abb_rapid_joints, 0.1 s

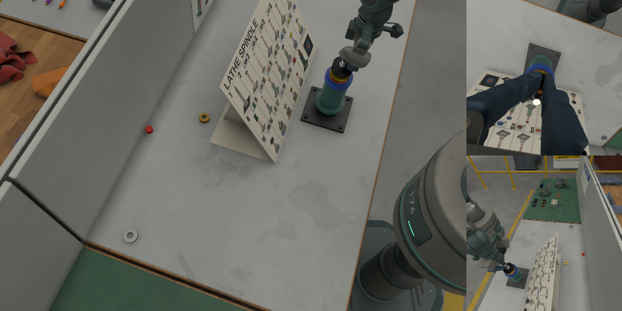R joints 58 34 119 0 27 -38, 279 -396 238, -1 0 -100, 33 94 0, 7. Torso joints 344. Base. Camera 591 341 1116, 0 -46 -89, -100 -2 1
MoveAbsJ [57.7,34.3,118.7,-0.4,27.2,-38.1], vmax, fine, tool0;
g_MoveTo 6.5;
Set_torso [344.3];
Set_base [0.0,0.0,0.0];

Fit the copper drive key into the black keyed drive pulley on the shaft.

MoveAbsJ [57.8,34.4,118.5,-0.5,27.4,-38.5], vmax, fine, tool0;
g_MoveTo 17.6;
Set_base [0.1,-0.2,0.0];
